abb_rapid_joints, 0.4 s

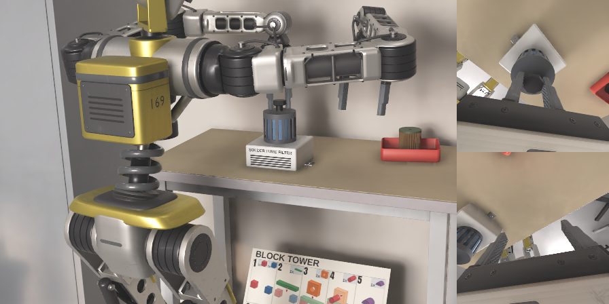R joints 97 66 -86 100 -78 106 -129, 397 -337 1019, -17 4 -98, -26 -97 0, 104. L joints 102 -5 -94 74 -77 89 -61, 413 -105 1007, 0 0 -100, 65 -76 0, 34. Torso joints 403. Base. Camera -1139 -943 1373, 81 52 -27, 53 -85 -4
T_ROB_R: MoveAbsJ [97.1,66.4,-86.3,99.8,-77.7,106.3,-129.3], vmax, fine, tool0;
T_ROB_R: g_MoveTo 103.6;
T_ROB_L: MoveAbsJ [102.0,-5.5,-93.5,73.7,-77.1,89.0,-60.9], vmax, fine, tool0;
T_ROB_L: g_MoveTo 34.1;
Set_torso [403.1];
Set_base [0.0,0.0,0.0];

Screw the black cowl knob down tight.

T_ROB_L: MoveAbsJ [99.8,-5.5,-90.8,73.7,-80.2,91.2,-112.6], vmax, fine, tool0;
T_ROB_L: g_MoveTo 20.2;
